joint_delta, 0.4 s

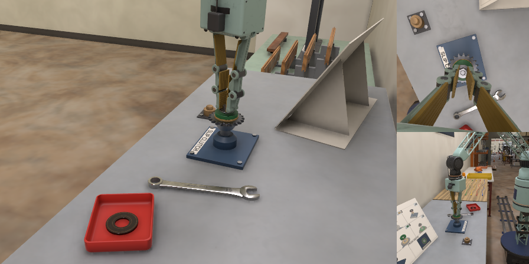R joints -46 54 80 0 46 -19, 675 659 130, 0 0 -100, 90 -43 0, 18. Torso joints 229. Camera 874 -124 457, -29 84 -46, 94 33 2

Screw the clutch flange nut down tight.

R500500500499500890491
